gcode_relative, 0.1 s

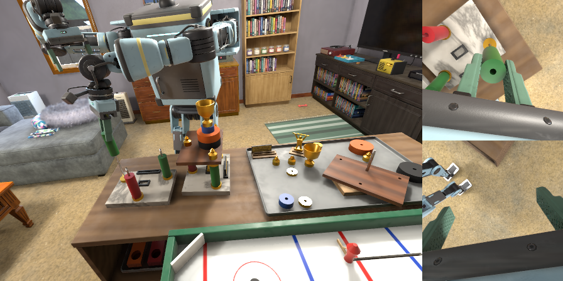R 361 -266 1200, 13 22 -97, 88 -47 1, 110. L 556 -64 1011, 17 -12 -98, -58 -82 0, 29. Base. Camera 1020 423 1301, -82 -25 -52, -23 97 -10

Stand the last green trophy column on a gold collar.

T2 G91 G1 X0.3 Y0.8 Z-1.2 A0.0 B0.0 C0.0 S26.7
